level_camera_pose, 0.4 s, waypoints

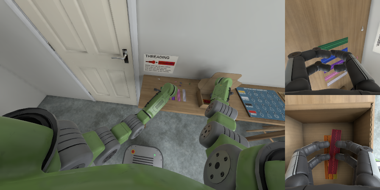R 631 732 406, 34 94 -5, -14 0 -99, 12, tips 18 -14 131, 18 14 130, -18 14 130, -18 -14 130. L 181 696 475, 5 86 50, 26 -50 83, 0, tips 0 0 147, 18 -11 108, -18 -11 109, -18 12 109. Base. Camera 751, 0 84 55, 100 0 0
R658683352534594495486500401012t500500500i500500500m500500500r500500500 L545674369505586550526450583000t500500500i500500500m500500500r500500500 B500500500

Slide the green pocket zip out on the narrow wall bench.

R658681352534594495486499401012t500499500r500499500 L545676369i500499501 B501499500
